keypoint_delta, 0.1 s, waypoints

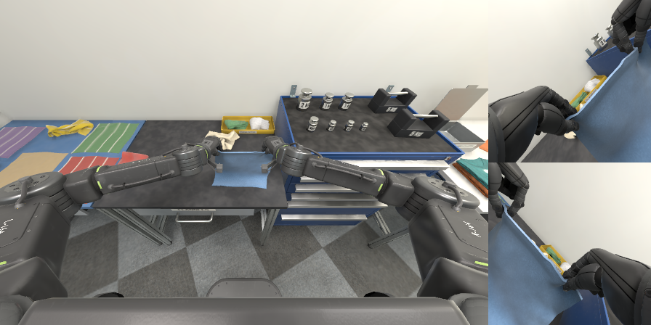R 84 459 437, -11 91 39, -24 -41 88, 0, tips 9 37 105, 21 42 106, 6 50 106, -8 36 47, -19 35 43. L -100 458 437, 10 91 39, -23 41 -88, 0, tips 12 -32 106, 22 -41 105, 5 -42 107, -8 -36 47, -18 -35 43. Base. Head 0 50. Camera 1448, 0 77 64, 100 0 0

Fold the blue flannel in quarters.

R498543549505504488505506489t506520494i496490496m499490496r500500500l501499501 L500542549497505488498507489t503481492i495508497m500509494r500501500l501501501 E501500
